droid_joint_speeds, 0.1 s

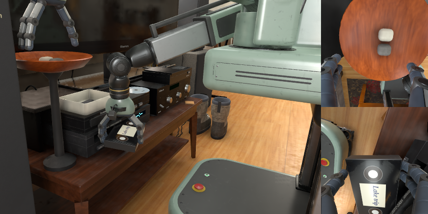R joints -47 70 158 -6 -72 28, 439 201 60, 4 -10 -99, 93 35 0, 104, tips 0 -63 146, 12 58 147, -12 57 147. L joints 23 102 97 0 -102 67, 526 368 365, 0 0 -100, 0 -100 0, 126, tips 0 75 145, 12 -74 147, -12 -74 147. Torso joints 395. Camera -11 830 417, 42 -85 -30, -89 -46 4

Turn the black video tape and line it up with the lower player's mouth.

[0.00, 0.00, 0.000, 0.00, 0.00, 0.00, 0.11, 0.000, 0.013, 0.000, 0.000, 0.000, 0.000, 0.000, 0.014, -0.006, 0.00, 0.00, 0.000, 0.00, 0.00, 0.00, 0.00, 0.000, 0.000, 0.000, 0.000, 0.000, 0.000, 0.000, 0.000, 0.000, 0.000]
